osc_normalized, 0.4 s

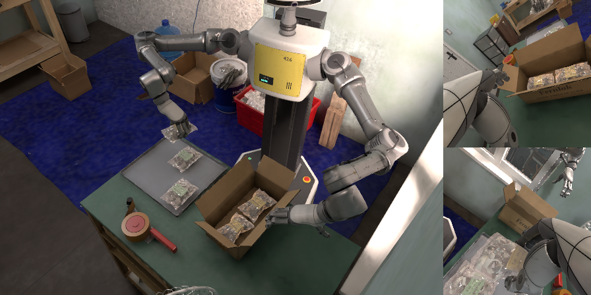R 499 -270 996, -1 -2 -100, 21 98 -3, 39, tips 14 21 134, 25 77 135, 7 76 135, -12 74 132. L 721 315 1010, 0 0 -100, -22 98 0, 104, tips 6 39 115, 25 -143 112, 6 -143 112, -12 -143 108. Base. Camera 1318 389 2003, -59 -33 -73, -47 88 -3

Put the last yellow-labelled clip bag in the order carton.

[0.204, 0.526, 0.001, -0.003, 0.001, -0.013, 0.30, 0.000, 0.000, 0.000, 0.000, 0.000, 0.000, 0.000, 0.000, 0.000, 0.000, 0.000, 0.000, -0.001, 0.004, 0.000, 0.000, 0.000, 0.000, -1.00, 0.000, 0.000, 0.000, 0.000, 0.000, 0.000, 0.000, 0.000, 0.000, 0.000, 0.000, 0.000, 0.000, 0.000, 0.000]
